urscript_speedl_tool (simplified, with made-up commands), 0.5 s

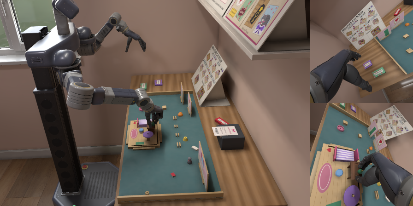R -49 811 1220, -1 100 -2, 49 2 87, 26, tips 14 26 125, 24 66 125, 6 67 126, -10 41 62, -22 40 56. L -157 607 1801, 0 100 0, -100 0 -2, 96, tips 15 12 123, 21 -106 124, 4 -106 125, -13 -107 122, -28 -104 102. Base. Camera 1697, -2 49 87, 100 4 0

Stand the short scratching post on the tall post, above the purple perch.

right: speedl(in_tool([0.001, -0.001, -0.017, 0.00, 0.00, 0.00]), a=5)
right: rq_move(187)
right: set_thumb([0.001, 0.001, -0.002])
right: set_index([0.000, -0.005, 0.001])
right: set_middle([0.001, -0.006, -0.001])
right: set_ring([0.000, 0.000, 0.003])
right: set_little([-0.001, 0.000, 0.004])
left: speedl(in_tool([0.000, 0.000, 0.000, 0.00, 0.00, 0.00]), a=5)
left: rq_move(0)
left: set_thumb([0.000, 0.000, 0.000])
left: set_index([0.000, 0.000, 0.000])
left: set_middle([0.000, 0.000, 0.000])
left: set_ring([0.000, 0.000, 0.000])
left: set_little([0.000, 0.000, 0.000])
set_base([0.000, 0.000, 0.000])
